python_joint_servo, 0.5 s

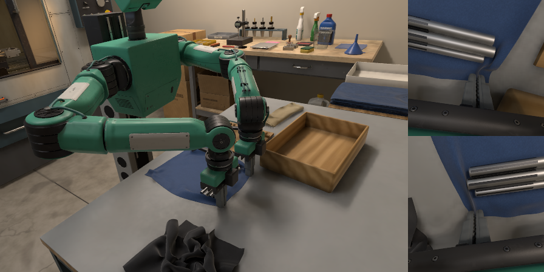R joints 90 59 -96 94 -91 84 -138, 609 -390 14, 1 -1 -100, 11 99 -1, 2. L joints 90 -21 -99 42 97 -83 56, 632 -230 14, 1 0 -100, 11 99 0, 2. Torso joints 501. Base. Camera 858 -877 514, -45 76 -48, 87 48 -6
right.servo_j([1.577, 1.031, -1.674, 1.647, -1.588, 1.472, -2.411])
right.gripper.move(0.002)
left.servo_j([1.577, -0.363, -1.731, 0.732, 1.685, -1.454, 0.982])
left.gripper.move(0.002)
torso.move(0.501)
base.move(0.000, 0.000, 0.000)

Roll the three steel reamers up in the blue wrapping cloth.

right.servo_j([1.594, 1.121, -1.658, 1.815, -1.713, 1.390, -2.323])
right.gripper.move(0.001)
left.servo_j([1.650, -0.275, -1.758, 1.006, 1.577, -1.355, 1.185])
left.gripper.move(0.003)
